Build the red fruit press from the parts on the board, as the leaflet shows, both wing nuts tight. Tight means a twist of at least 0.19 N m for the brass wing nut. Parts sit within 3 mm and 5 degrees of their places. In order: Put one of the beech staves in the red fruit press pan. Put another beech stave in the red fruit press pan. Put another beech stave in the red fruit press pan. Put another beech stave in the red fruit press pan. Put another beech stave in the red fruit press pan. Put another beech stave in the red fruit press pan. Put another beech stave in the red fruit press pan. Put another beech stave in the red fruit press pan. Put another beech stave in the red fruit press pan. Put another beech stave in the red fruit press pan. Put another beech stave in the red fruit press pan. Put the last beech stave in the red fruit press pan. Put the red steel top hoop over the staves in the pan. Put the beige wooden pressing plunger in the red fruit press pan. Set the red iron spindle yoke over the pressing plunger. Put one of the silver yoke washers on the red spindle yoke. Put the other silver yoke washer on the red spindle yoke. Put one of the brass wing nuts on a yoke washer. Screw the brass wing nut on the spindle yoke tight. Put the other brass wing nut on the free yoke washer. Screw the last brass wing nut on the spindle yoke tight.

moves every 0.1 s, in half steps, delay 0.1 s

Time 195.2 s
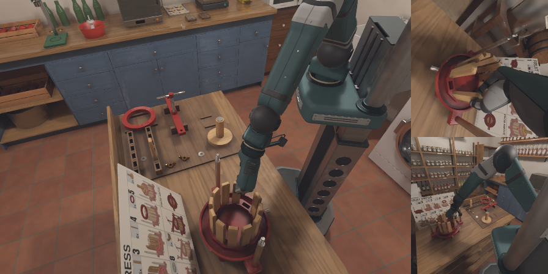C545 R517652347473593526482522404004t516532625i516557626m507544565e574534408

R499500502t500490500i499513500m500500502
Rt500488500i499515500m500501504
Rt499492500i499511500m500500504
Rt500497500
Rm500499505
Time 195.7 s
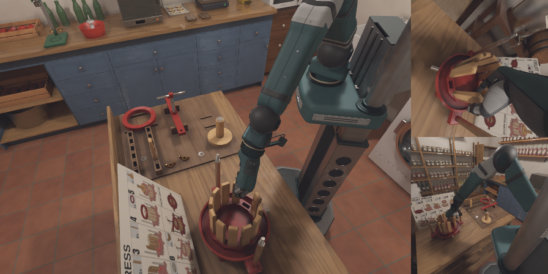C545 R517652347473593526482522404022t515521625i515572626m507544568e574534408

Rm500499505
hold
hold
R500472500m499500501
R499442502
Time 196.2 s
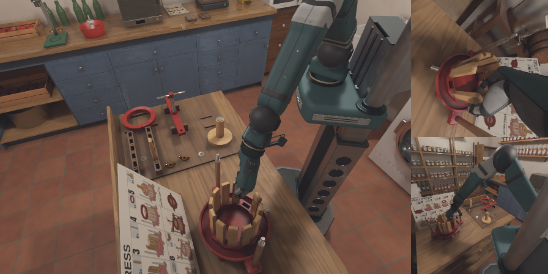C545 R517652347473593526482522404022t515521625i515572626m507543573e574534408

R491428509498504499500
R480428516498510499500
R465422522496514498500
R454416530496518498500
R446420537495522497500
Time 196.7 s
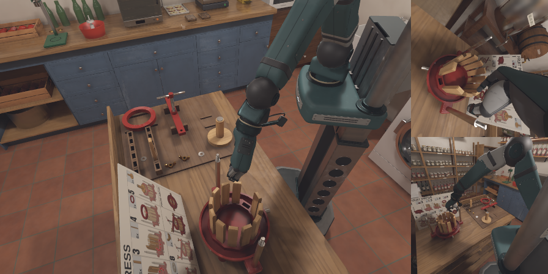C545 R512632351475593526475520405022t515521625i515572626m506543574e579527416

R439430542493526496500
R428452550492530498500
R420476557492532498500
R416500559490534497500
R416518559489534499500
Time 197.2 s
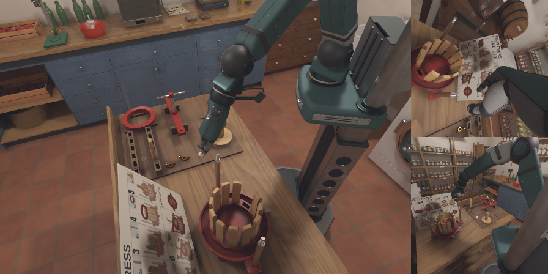C545 R494618363485596525451515414022t515521625i515572626m506543574e577524424

R416532559491532500500
R418538560491530500500
R420542559491530500500
R420542559491530500500
R419542558490530501500
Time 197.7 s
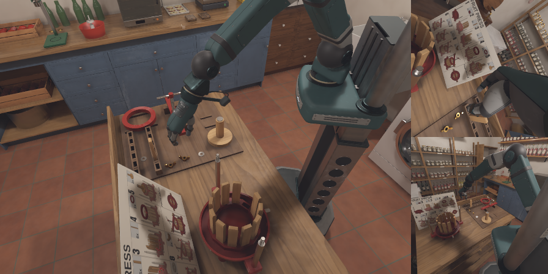C545 R473628378494598520427509432022t515521625i515572626m506543574e565530426

R420544559490530501500
R421544558490528501500
R421544558490528501500
R423544559489526503500
R427542556489524503500
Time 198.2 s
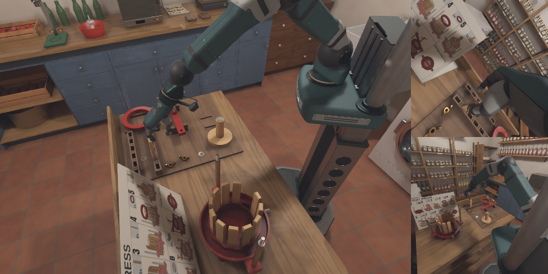C545 R452639393498599511412504454022t515521625i515572626m506543574e551542429

R436536547492522502500
R450528539493516501500
R473516522496508503500
R491504509
hold
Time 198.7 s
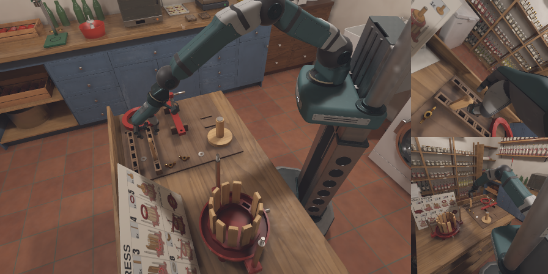C545 R439647402498600505406500467022t515521625i515572626m506543574e541552432

hold
R500526500500500500500
R500550500
R500554500
R500544500
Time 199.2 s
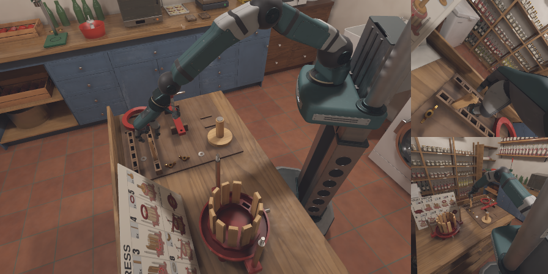C545 R439653402498600506406500467022t515521625i515572626m506543574e540555432

R500524500
R500508500
hold
hold
Rt500506500i500494500
hold
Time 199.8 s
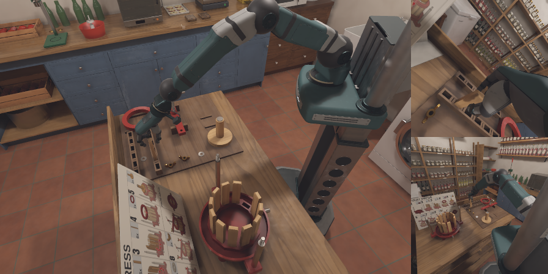C545 R439658402498600506406500467022t515521625i515572626m506543574e538558431

Rt500506500i500494500
Rt499505500i500494500
Rt499505500i500494500
Rt499505500i500494500
Rt500505500i500493500
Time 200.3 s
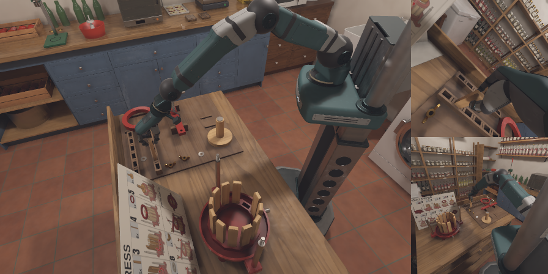C545 R439658402498600506406500467008t515530625i515563626m506543574e538558431

Rt501505500i501493500
Rt500505500i501493500
Rt500502499i500496499
Rt500505498i501494498m500500499
Rt501508497i501492497m501500497
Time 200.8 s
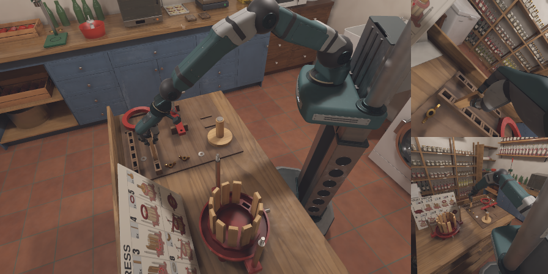C545 R439658402498600506406500467002t515533625i516557626m506543574e538558431

Ri501493497
Rt501509498i501492498m500500497
Rt501508498m500500497
Rm500500497
hold
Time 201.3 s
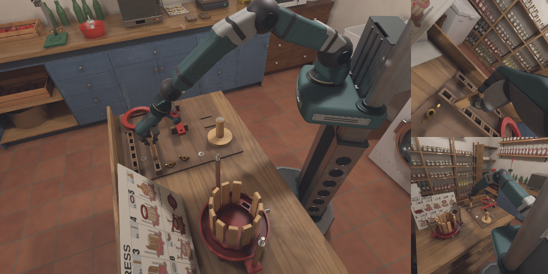C545 R439658402498600506406500467001t515534624i516557626m506543570e538558431

R500496500m500500497
R500472500
R505446498
R525440491500498500500m500501498
R548450483500496500500
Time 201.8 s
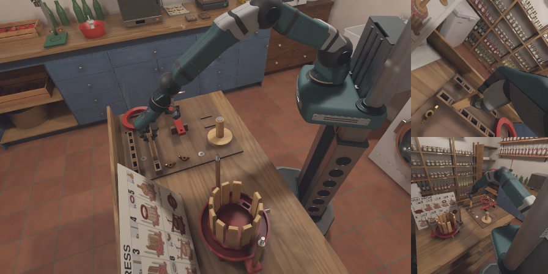C545 R440650401498600505406500467001t515534625i516557626m506544566e540555432

R571464474500494500500
R586476467500492500500
R595482463498490499500
R596482461498490499500
R596482461498488499500
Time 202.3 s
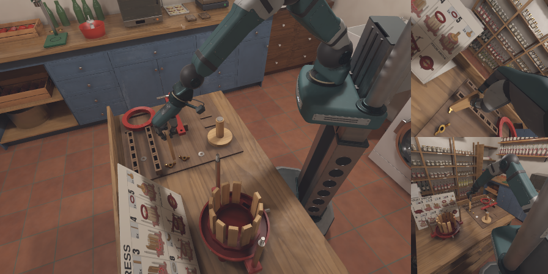C545 R461642393496600504408498460001t515534624i516557626m506545565e553539430

R596482461498488499500
R596482461498488499500
R596482461499486497500
R594480460499486497500
R592476456498484499500
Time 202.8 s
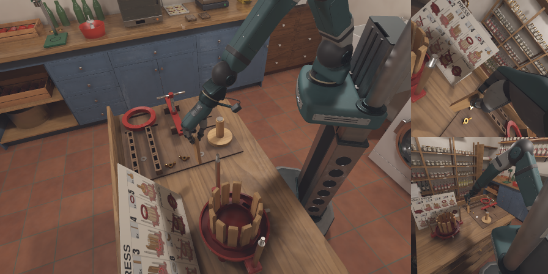C545 R486637383496600503414498449001t515534624i516557626m506545565e568527430

R591474453498484499500
R590472451498484499500
R591470449498482499500
R589468448498482499500
R589466448498482499500
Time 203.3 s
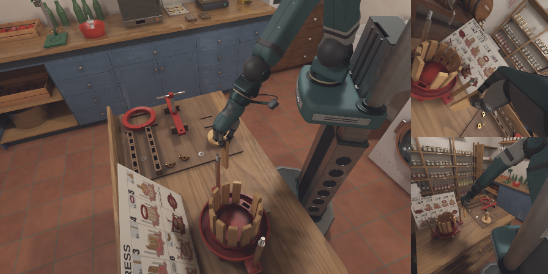C545 R510630372495600501423496437001t515534624i516557626m506545565e584519431

R589468448498480499500
R582476440498480499500
R567488430498480499500
R527518424499486497500
R488546425499494497500
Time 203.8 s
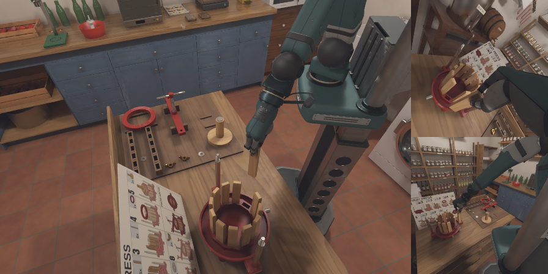C545 R530624357495600498435495424001t515534624i516557626m506545565e594516433

R474564443
R480570465
R493564483499498502500
R499552493
R499530497
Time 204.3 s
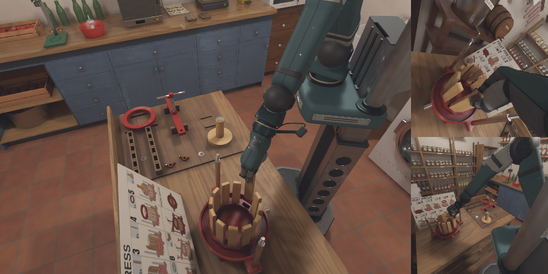C545 R525641346496600498437496423001t515534624i516557626m506545565e583524418

hold
hold
hold
hold
hold
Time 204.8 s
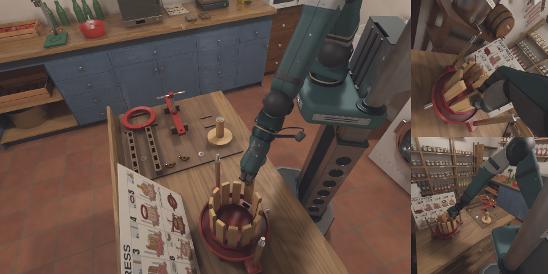C545 R525643346495600498437496423001t515534624i516557626m506545565e581526416

hold
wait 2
R494506494498502499500
R490510490
R493512492
R499510497
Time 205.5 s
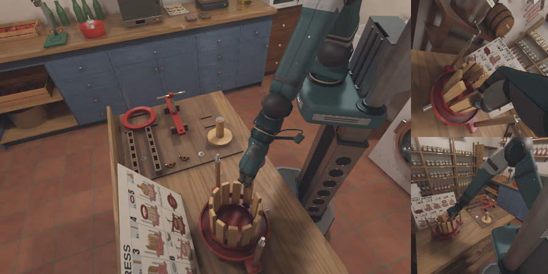C545 R524644345496600497436495423001t515534624i516557626m506545565e580527415

R500512500
R500514500
R503514499
R506514497498500499500
R505514498
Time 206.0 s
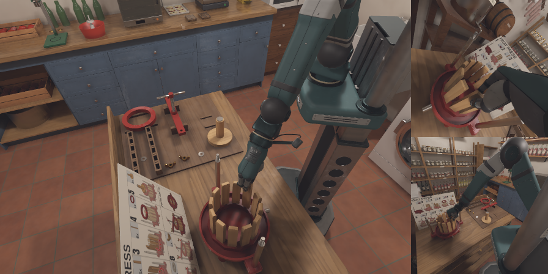C545 R524648344496600497436495423001t515534624i516557626m506545565e578529413

R503514499
R500512500
R500508500
hold
hold
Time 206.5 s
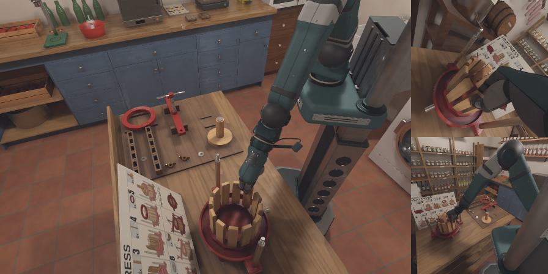C545 R525651344496600497436495423001t515534624i516557626m506545565e577530411

hold
Rt500504499i501496498
Rt501500500i500499500
Rt500498500i500502500
Rt500496500i499504500
Rt500490500i499514500m500500502
Rt500485500i499518499m500501504
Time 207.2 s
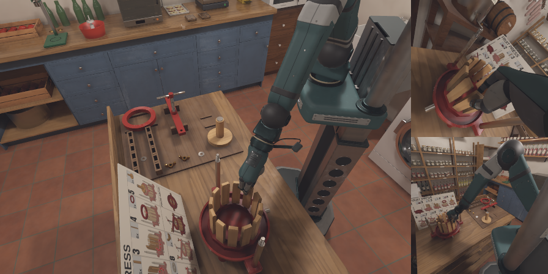C545 R525651344496600497436495423006t515531625i516559626m506545565e577530411

Rt500491500i500512499m500499507
Ri500504499
Rm500499505
Rt500501500
hold
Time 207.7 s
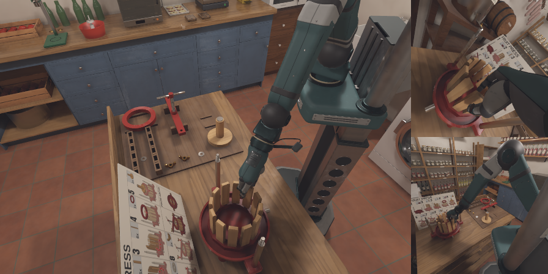C545 R525651344496600497436495423023t515521625i515573625m507543573e577530411

hold
R500482500
R502464501m500500501
R502454501
R500456500
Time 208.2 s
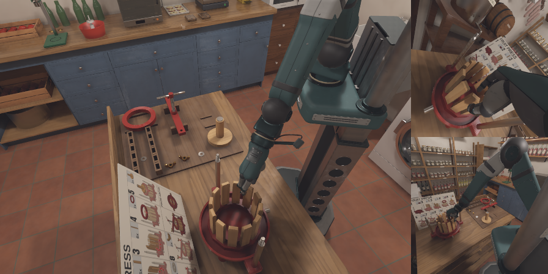C545 R525647344496600497436495423022t515521625i515573625m507544574e579528413

R500472500
R499490502
hold
R500500500
hold
Rt500496500i501504501m499500504
Rt500486502i502512502m499504521
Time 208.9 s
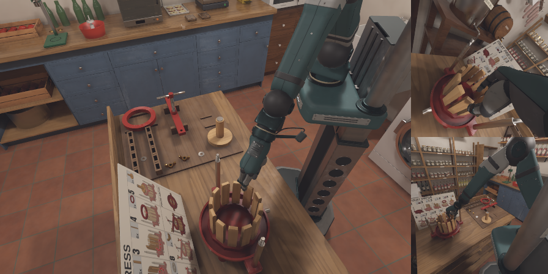C545 R525642344496600497436495423022t515521625i515573625m507543574e581526416

Rt500476500i506526500m498525542
Rt500473499i507526499m499549546
Rt500479497m499558530
Ri504510498m502536510
Rm502521500
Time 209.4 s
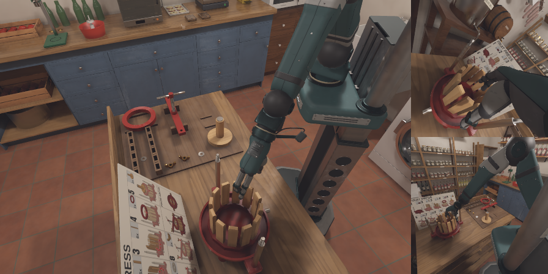C545 R525642344496600497436495423092t515491624i522602625m504594627e581526416

hold
R498496504t500504501i500495501m501495499
R486478517501504498500t500511501i500487501m500489499
R473458533503508499500t500515501m500489500
R463442548503512499500t500512500m500488500
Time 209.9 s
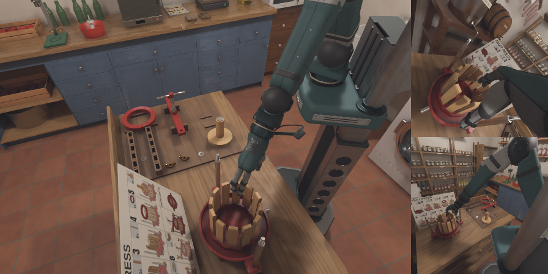C545 R523639346497600497434496425085t515496625i524595627m506596625e582525417

R455434558504514497500t500511500i500493499m500488500
R448432563504516497500t500512500i500490500m500488500
R443434567505516498500t500506500i500489500m500495500
R441444573505516498500t500504500i500496500m500495500
R437454580505518498500t500503500i500496500
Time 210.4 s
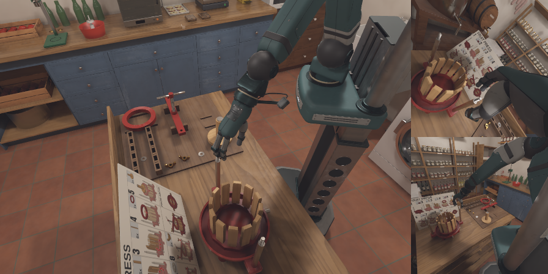C545 R510621362498600501425499434056t515511625i524582626m506582625e586519429

R433468582505520496500i500499500
R431482586505520496500i500498500
R429496586504520497500t500502500i500498500m500498500
R429506589504520497500t500501500i500499500m501500500
R429514589505518496500m500501500
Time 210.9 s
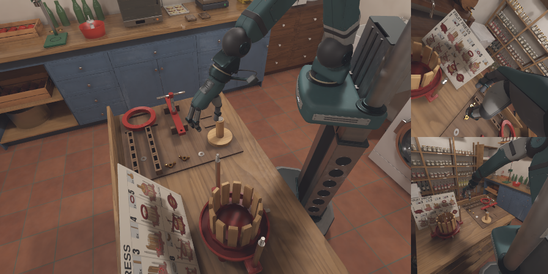C545 R493616384502600504414504450050t515514625i524579626m506579625e584518435

R430518587505518496500m500501500
R430520587504518497500
R432520588504518497500
R432520588504516497500
R432520588505516496500
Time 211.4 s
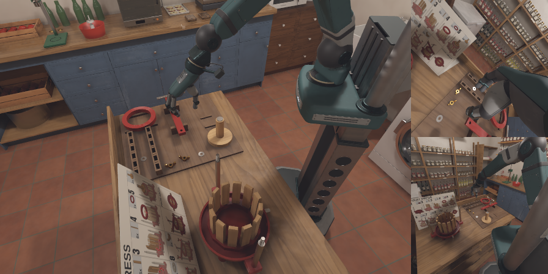C545 R475621406507600507407509465050t515515625i524579626m506579625e573523438

R432520588503516495500
R432520588502516496500
R433520587502514496500
R433520587502514496500
R433520587502514496500
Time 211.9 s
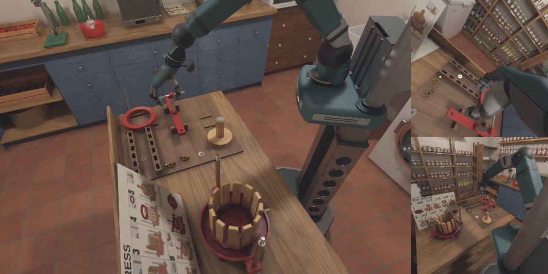C545 R457626429513599508403515480050t515515625i524579626m506579625e558531443

R433518587502512496500
R435520588502512496500
R436522586502512496500
R435526583502510496500
R436532581502510496500
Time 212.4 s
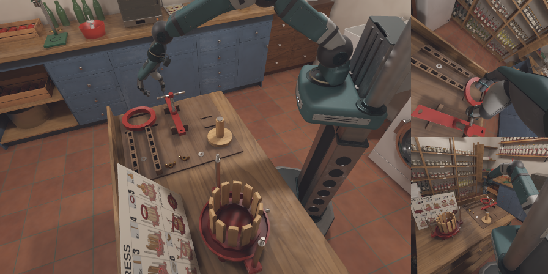C545 R439632451519598508402520491050t515515625i524579626m506579625e543546451

R441548575501508498500
R451564567501508498500
R465582547
R480596525500502500500
R492600511
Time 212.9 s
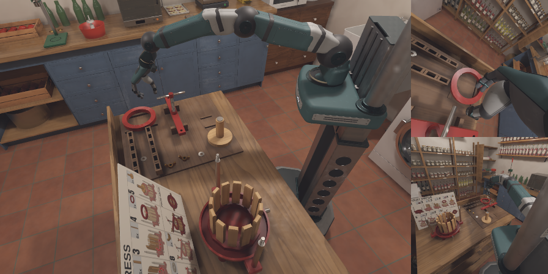C545 R427649468523597507403523498050t515515625i524579626m506579625e530572459

R498598504
R500586500
R500568500
R500538500
hold
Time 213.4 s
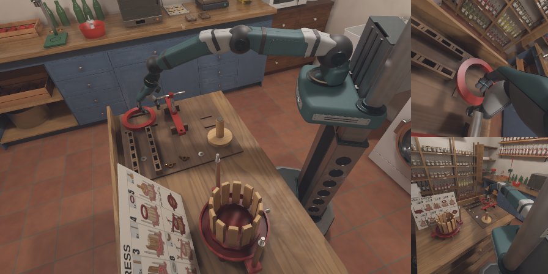C545 R426671469523597507403523498050t515515625i524579626m506579625e527587460

R500500500
hold
hold
hold
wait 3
R498522499
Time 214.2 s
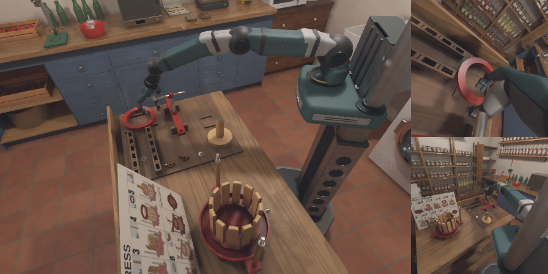C545 R426672469522597507403522498050t515515625i524579626m506579625e527588460

R498542499
R496548498
R496538500
R500522500
hold
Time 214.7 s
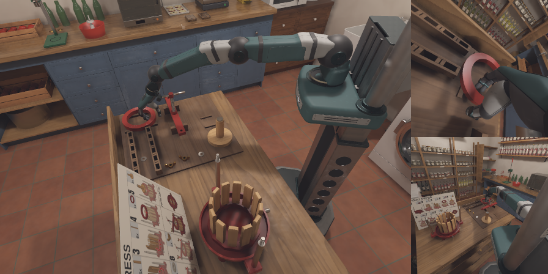C545 R425681468522597507403523498050t515515625i524579626m506579625e526597460

R500502500
hold
hold
Rt500505500i500495500m500495500
hold
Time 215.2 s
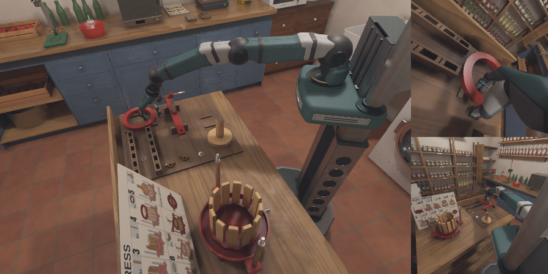C545 R425682468522597507403522498050t515515625i524579626m506579625e526598460

Ri500494500m500495500
Rt500504500i500494500m500495500
Rt500504500i500494500m500495500
Rt500504500i500494500m500495500
Rt500505500i500494500m500495500
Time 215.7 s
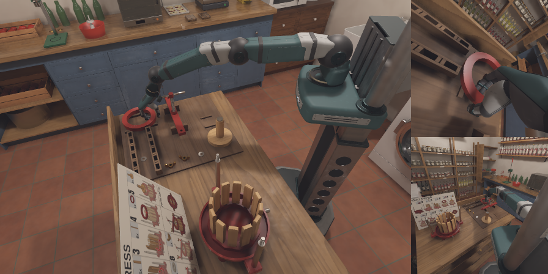C545 R426681468522597507403522498034t515522625i524570626m506571625e526598460

Rt500505500i500494500m500495500
Rt500505500i500499500m500495500
Rt500505500i500500499m500495500
Rt500503500m500498500
Rt500510497i499492498m500495498
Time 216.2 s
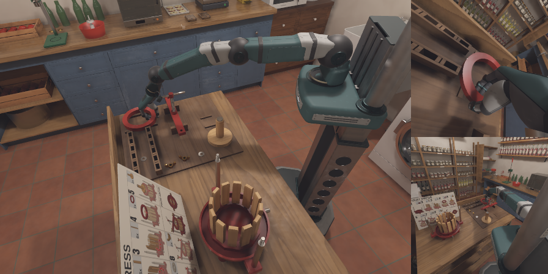C545 R425681468522597507403522498024t516527625i524566626m506565626e526598460

Rt501520493i499487497m499490495
Rt503528489i498483496m499486494
hold
Ri498485495
Rt502528490
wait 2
R502478501
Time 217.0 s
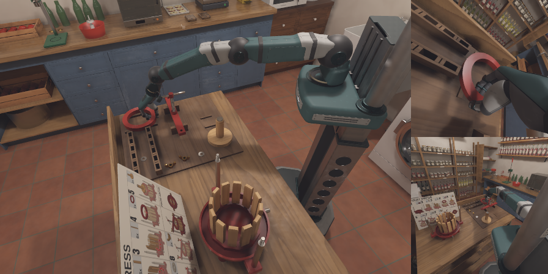C545 R425682468522597507402522499020t516528624i524563625m506564625e526598460

R502456501
R500436500
R500424500
R500416500
R501412498
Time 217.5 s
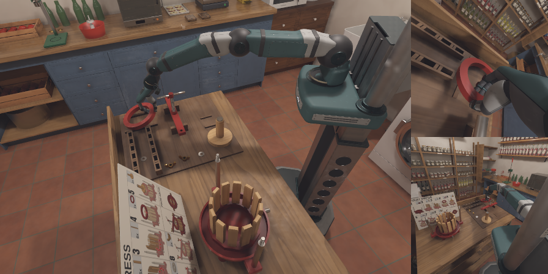C545 R425670468522597507403523498019t515530624i524563625m506565626e527588460

R502406496t504525490m499485492
R506402492
R521408473501496503500
R539420453500494504500
R551436439499492506500
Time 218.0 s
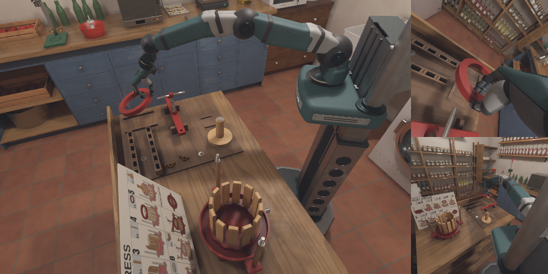C545 R428646466522597507403522497019t514530624i524563625m506565626e531570458

R556448430499492506500
R559458427499492506500
R560460426499490506500
R561462424499490506500t505525491i497485495
R560464426497490505500
